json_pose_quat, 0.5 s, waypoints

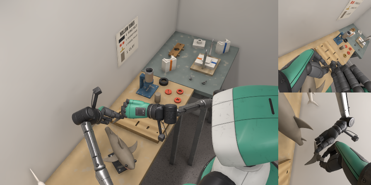R 535 -36 235, 81 -29 -51, 46 84 27, 4, tips 16 32 125, 17 57 126, 7 45 63, -10 43 56, -22 42 51. L 542 -6 206, -52 -66 -54, -84 29 46, 0, tips 15 -37 124, 16 -55 126, 7 -43 69, -10 -40 61, -21 -39 55. Base. Camera -6 491 1056, 48 -54 -69, -75 -66 -1
{"right": {"position": [0.535, -0.036, 0.235], "rotation": [0.497, 0.279, 0.822, -0.006], "gripper": 0.004, "thumb": [0.016, 0.032, 0.125], "index": [0.017, 0.057, 0.126], "middle": [0.007, 0.045, 0.063], "ring": [-0.010, 0.043, 0.056], "little": [-0.022, 0.042, 0.051]}, "left": {"position": [0.542, -0.006, 0.206], "rotation": [0.474, 0.590, -0.649, 0.079], "gripper": 0.000, "thumb": [0.015, -0.037, 0.124], "index": [0.016, -0.055, 0.126], "middle": [0.007, -0.043, 0.069], "ring": [-0.010, -0.040, 0.061], "little": [-0.021, -0.039, 0.055]}, "base": [0.000, 0.000, 0.000]}

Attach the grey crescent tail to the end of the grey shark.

{"right": {"gripper": 0.015, "thumb": [0.016, 0.023, 0.125], "index": [0.016, 0.069, 0.126], "middle": [0.007, 0.045, 0.066], "ring": [-0.010, 0.042, 0.060], "little": [-0.021, 0.040, 0.053]}, "left": {"position": [0.543, -0.006, 0.206], "rotation": [0.474, 0.587, -0.652, 0.078], "thumb": [0.016, -0.049, 0.120], "index": [0.018, -0.042, 0.121], "middle": [0.007, -0.043, 0.064], "ring": [-0.010, -0.041, 0.057], "little": [-0.021, -0.040, 0.052]}}
